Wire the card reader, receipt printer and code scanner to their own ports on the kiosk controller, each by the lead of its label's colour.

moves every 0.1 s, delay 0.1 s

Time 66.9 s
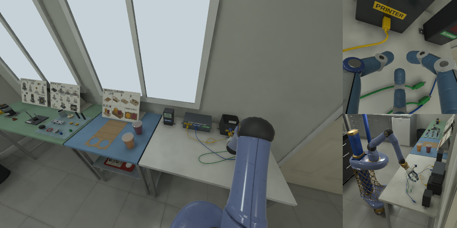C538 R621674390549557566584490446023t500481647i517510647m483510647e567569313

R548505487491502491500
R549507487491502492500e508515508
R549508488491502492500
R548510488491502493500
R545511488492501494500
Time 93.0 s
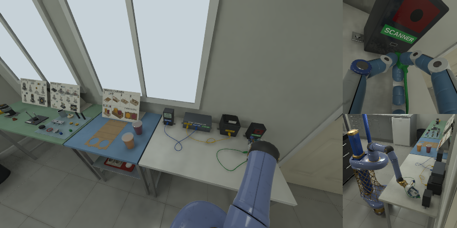C538 R668684397560522577580490441006t500487648i511502644m491502643e594605317

R500500500500500500500
hold
hold
R501500501
R503502504502501499500
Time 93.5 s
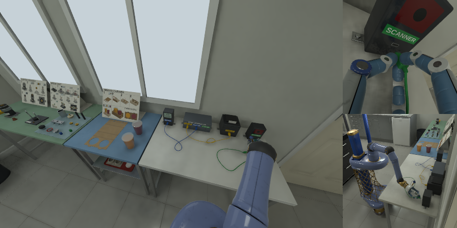C538 R668685398560522577580490441006t500487648i511502644m491502643e593606318

R504503506
R503502506502500500500
R502500505
R502500504
hold
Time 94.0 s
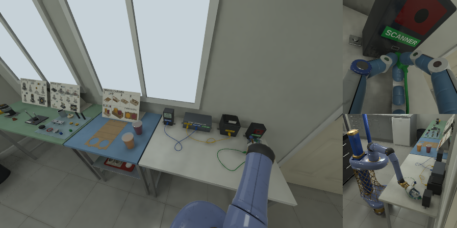C538 R669685400561520577579491440006t500487648i511502644m491502643e594610319

R500500501
hold
hold
R500500501
R501500502501500499500
R501500502
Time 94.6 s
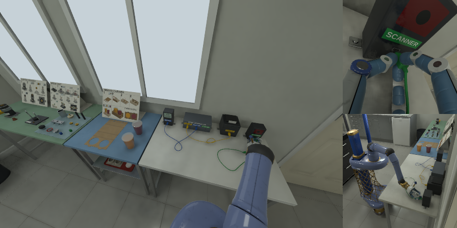C538 R670686402561519577579491440006t500487648i511502644m491502643e594611319

R501500502
R501499503
R501499504
R501500504
R501500504
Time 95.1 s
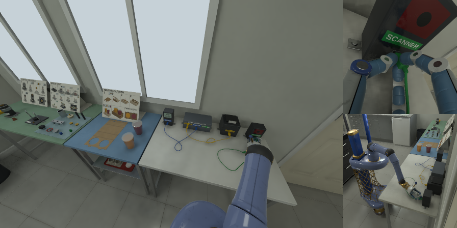C538 R670685403561519577579491440006t500488648i511502644m491502643e594612319

R501500504
hold
hold
R501501504499500497500
R502503504498500494500
R502504505498500494500
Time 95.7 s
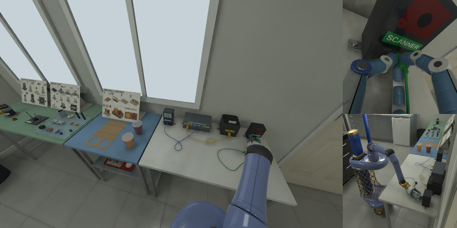C538 R670686403561518577579490440006t500488648i511503644m491503643e594613320

R502503506499500495500
R502502507
R503502507
R503502507
R503502508
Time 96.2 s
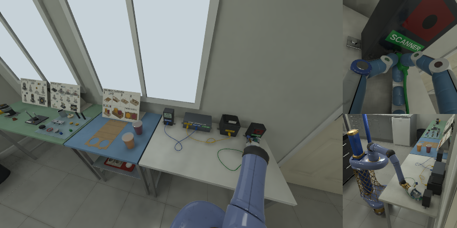C538 R671686404562515577578483440006t500488647i510504644m490502643e593616321

R503501509
R503501507t500503499
Rt500504498
Rt500505498
Rt500507497
Rt500509497
Rt500511496
R502501503
R501501501
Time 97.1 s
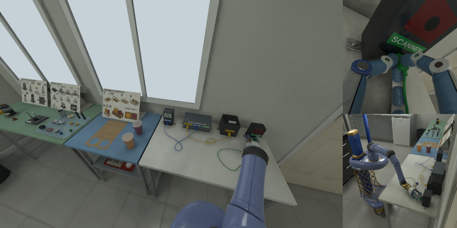C538 R671686405562515577578483440006t500489647i510504643m489502643e593617321

R501501499
R500501498
hold
hold
R501500499498500501500t500495499i503503503m497506503
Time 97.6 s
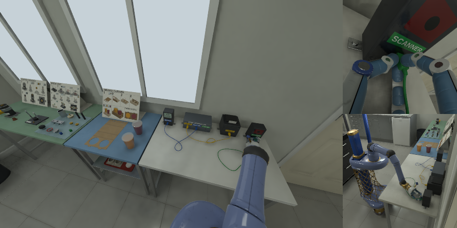C538 R670686404562515577578483440006t500489648i510505644m489502644e593616320

R501500499496500502500t500489498i509506503m492509503
R501500500496500503500t500488498i510507504m491511504
R500499501497500503500t500492499i509507502m492510502
R500498500497500502500t500499501i502502501m496504501
R500499499497500502500t500502501i499499500m499500500
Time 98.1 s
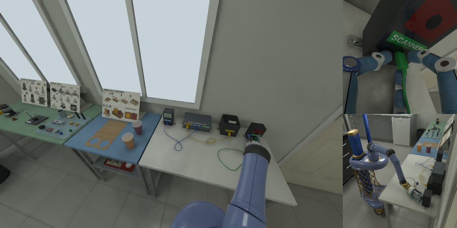C538 R670687404561521576579483441029t500478646i519511647m481513647e593613320

R499499498497500503500m501498499
R498499498497500503500i498499499m502498499
R497498497497500502500m502498499
R496498494497500502500
R492497491497500503500
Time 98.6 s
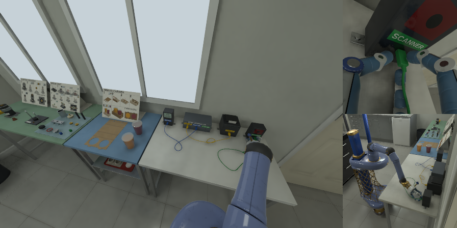C538 R669686403561528575580483442025t500480647i517510647m482511647e592609319

R488496489497500503500
R484493487497500503500m501499500
R482491487497500502500
R488493491e491483500
R496497497499500501500e495494501
